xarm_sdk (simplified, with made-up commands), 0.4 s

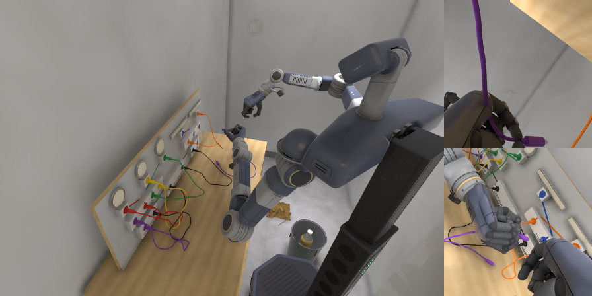R 569 -28 278, 6 -1 -100, 22 98 1, 11, tips 17 28 106, 18 65 108, 6 43 74, -10 40 66, -21 40 59. L 591 100 242, 98 13 17, -17 95 25, 0, tips 17 -36 106, 20 -52 108, 6 -45 63, -10 -42 56, -22 -42 51. Base. Camera -244 697 878, 67 -45 -59, -55 -84 2
right.set_servo_cartesian([569.1, -27.8, 277.7, 179.6, 3.3, 167.3])
right.set_gripper_position(100)
right.move_thumb(17.0, 28.2, 106.4)
right.move_index(17.6, 65.5, 107.9)
right.move_middle(6.5, 43.4, 74.1)
right.move_ring(-9.8, 40.1, 66.2)
right.move_little(-21.0, 39.6, 59.1)
left.set_servo_cartesian([591.0, 100.2, 242.5, 55.5, 72.7, 64.4])
left.set_gripper_position(0)
left.move_thumb(16.8, -36.3, 106.1)
left.move_index(19.7, -52.2, 107.7)
left.move_middle(6.3, -45.0, 62.7)
left.move_ring(-10.3, -42.1, 56.2)
left.move_little(-22.0, -41.9, 50.8)
base.move(0.0, 0.0, 0.0)

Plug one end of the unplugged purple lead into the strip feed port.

right.set_servo_cartesian([565.1, -70.0, 287.2, 179.7, 2.9, 164.6])
right.set_gripper_position(102)
right.move_thumb(17.1, 28.0, 106.6)
right.move_index(17.7, 65.4, 107.9)
right.move_middle(6.5, 43.7, 73.8)
right.move_ring(-9.9, 40.0, 66.0)
right.move_little(-20.7, 39.6, 59.1)
left.set_servo_cartesian([642.4, 69.0, 219.2, 80.6, 58.7, 104.0])
left.set_gripper_position(3)
left.move_thumb(18.4, -46.5, 100.4)
left.move_index(20.8, -42.3, 101.3)
left.move_middle(6.3, -45.1, 62.5)
left.move_ring(-10.1, -42.0, 56.5)
left.move_little(-21.6, -41.9, 50.7)
base.move(0.0, 0.1, 0.0)
